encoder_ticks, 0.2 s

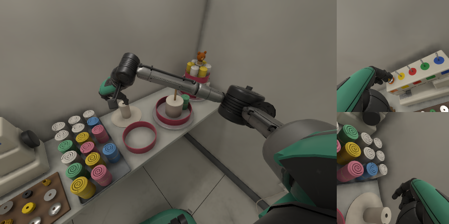R joints 73 30 -66 98 48 -68 0, 577 -21 153, 29 -21 -93, 56 83 -1, 36, tips 15 12 125, 15 82 125, 6 43 74, -10 40 66, -21 39 59. L joints 113 105 -71 133 79 -97 54, 353 418 340, 1 0 -100, -86 -51 -1, 96, tips 15 12 123, 21 -106 124, 4 -106 125, -13 -107 122, -28 -104 102. Torso joints 240. Base. Head -24 39. Camera 134 -35 513, 62 -32 -72, -40 -91 5
2873,2387,1301,3163,2596,1274,2050,36,15,12,125,15,82,125,6,43,74,-10,40,66,-21,39,59,3337,3244,1241,3565,2947,945,2660,96,15,12,123,21,-106,124,4,-106,125,-13,-107,122,-28,-104,102,240,0,0,2048,1776,2492

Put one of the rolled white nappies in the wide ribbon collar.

2889,2291,1255,3106,2536,1290,2058,36,15,11,125,15,82,125,6,43,74,-10,41,66,-21,39,59,3337,3244,1241,3565,2947,946,2660,96,15,12,123,21,-106,124,4,-106,125,-13,-107,122,-28,-104,102,240,0,0,2048,1775,2491
